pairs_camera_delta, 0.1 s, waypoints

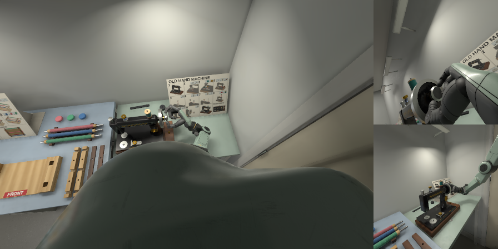R -133 -41 899, -99 11 -6, -11 -99 -4, 27, tips 22 24 129, 22 88 130, 8 52 89, -13 48 80. Base. Camera 981, 0 -46 -89

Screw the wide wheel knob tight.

position x=-1 y=+2 z=+0 rotation rx=-0.5 ry=+0.0 rz=-0.6 grip=+1 thumb thumb_x=+0 thumb_y=+0 thumb_z=+0 index index_x=-1 index_y=+0 index_z=+0 middle middle_x=+0 middle_y=+0 middle_z=-1 ring ring_x=+0 ring_y=+0 ring_z=-1 | base forward=-1 left=+0 turn_left=+0.0
